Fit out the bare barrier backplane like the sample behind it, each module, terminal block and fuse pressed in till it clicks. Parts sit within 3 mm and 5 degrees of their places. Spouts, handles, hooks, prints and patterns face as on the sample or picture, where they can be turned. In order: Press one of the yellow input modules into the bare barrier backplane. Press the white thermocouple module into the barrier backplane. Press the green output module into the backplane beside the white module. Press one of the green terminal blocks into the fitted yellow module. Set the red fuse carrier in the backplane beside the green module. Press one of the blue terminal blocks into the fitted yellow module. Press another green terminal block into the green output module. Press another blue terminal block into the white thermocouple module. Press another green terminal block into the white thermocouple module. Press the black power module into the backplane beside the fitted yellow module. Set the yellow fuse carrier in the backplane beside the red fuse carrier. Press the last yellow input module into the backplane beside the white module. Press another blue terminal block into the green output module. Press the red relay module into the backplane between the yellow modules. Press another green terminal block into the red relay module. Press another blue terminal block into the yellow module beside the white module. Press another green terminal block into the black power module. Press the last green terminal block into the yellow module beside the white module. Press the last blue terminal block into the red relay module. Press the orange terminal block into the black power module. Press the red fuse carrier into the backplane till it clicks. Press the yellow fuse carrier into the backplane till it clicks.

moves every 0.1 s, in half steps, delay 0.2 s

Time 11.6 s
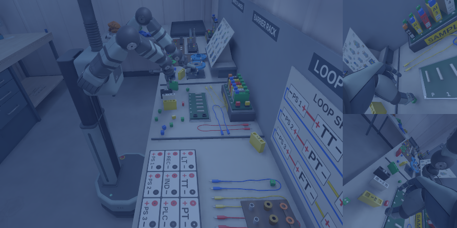C537 R486653531500600500513500599034t513507605i512571605m505536562r492534556e456562460 L523664577500600500415500447033t513492605i513429605m505464563r492466556e457560559

R490574510500482500500
R494564504500490500500
R496544502
R498522498
hold
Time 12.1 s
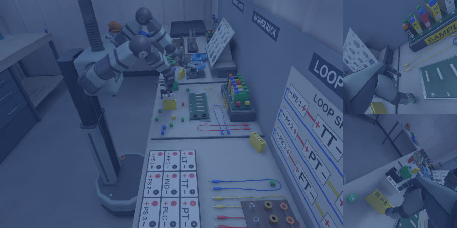C537 R484670534500600500494500600034t513507605i512571605m505536562r492534556e464573466 L523664577500600500415500447033t513492605i513429605m505464563r492466556e457560559

hold
R496498500
hold
hold
hold
